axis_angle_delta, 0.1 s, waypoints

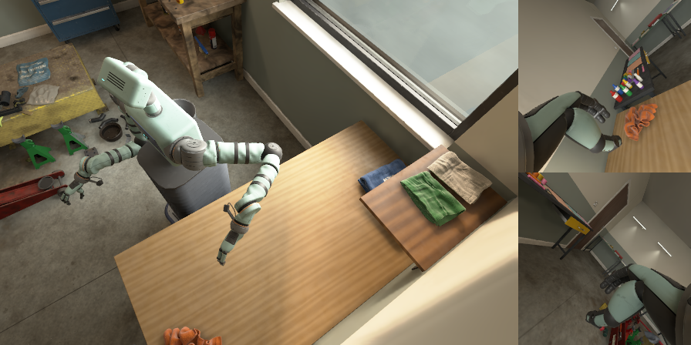R 496 -168 99, 38 0 -93, 93 0 38, 43, tips 13 12 105, 18 67 105, 3 67 105. L 183 584 337, 35 12 -93, -88 -30 -37, 34, tips 13 -16 104, 18 -62 105, 4 -62 105. Base. Camera 267 802 1342, -36 -32 -88, -70 71 3

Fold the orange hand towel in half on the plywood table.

right position: -0.1 0.0 0.1; rotation: -0.01 -0.78 -0.62 0.3; gripper: 4.4; thumb: 0.0 0.0 0.0; middle: 0.0 0.0 0.0
left position: -0.2 0.0 0.0; rotation: 0.12 -0.95 0.27 0.5; gripper: 3.4; thumb: 0.0 0.1 0.0; index: 0.0 0.0 0.0; middle: 0.0 -0.1 0.0
base: 1.2 -0.4 -0.1
